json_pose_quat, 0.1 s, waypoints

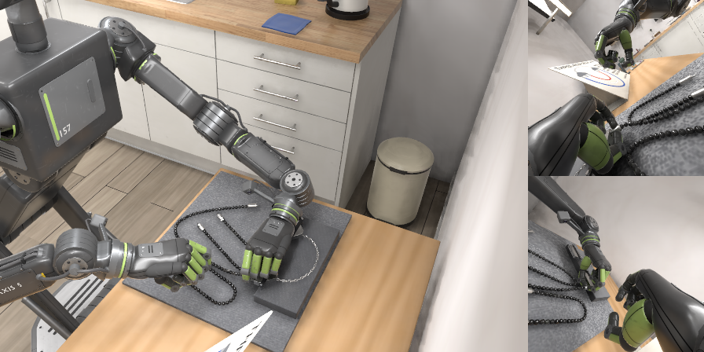R 508 -193 96, 47 22 -86, 63 60 50, 9, tips 17 29 106, 18 64 108, 6 43 74, -10 40 66, -21 39 60. L 572 -101 19, 1 -55 -84, 2 84 -55, 0, tips 19 -38 106, 19 -56 108, 7 -45 63, -10 -43 56, -22 -41 51. Base. Camera 851 -666 830, -32 70 -64, 90 43 2
{"right": {"position": [0.508, -0.193, 0.096], "rotation": [0.175, 0.397, 0.878, 0.204], "gripper": 0.009, "thumb": [0.017, 0.029, 0.106], "index": [0.018, 0.064, 0.108], "middle": [0.006, 0.043, 0.074], "ring": [-0.010, 0.040, 0.066], "little": [-0.021, 0.039, 0.060]}, "left": {"position": [0.572, -0.101, 0.019], "rotation": [0.006, 0.008, 0.958, -0.285], "gripper": 0.000, "thumb": [0.019, -0.038, 0.106], "index": [0.019, -0.056, 0.108], "middle": [0.007, -0.045, 0.063], "ring": [-0.010, -0.043, 0.056], "little": [-0.022, -0.041, 0.051]}, "base": [0.000, 0.000, 0.000]}

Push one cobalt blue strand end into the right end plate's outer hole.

{"right": {"position": [0.508, -0.192, 0.095], "rotation": [0.174, 0.398, 0.878, 0.203], "gripper": 0.010, "thumb": [0.018, 0.029, 0.106], "index": [0.018, 0.065, 0.107], "middle": [0.006, 0.044, 0.074], "ring": [-0.010, 0.040, 0.067], "little": [-0.022, 0.039, 0.059]}, "left": {"position": [0.579, -0.096, 0.019], "rotation": [0.004, 0.000, 0.959, -0.285], "thumb": [0.020, -0.055, 0.095], "index": [0.023, -0.039, 0.097], "ring": [-0.011, -0.043, 0.056]}}
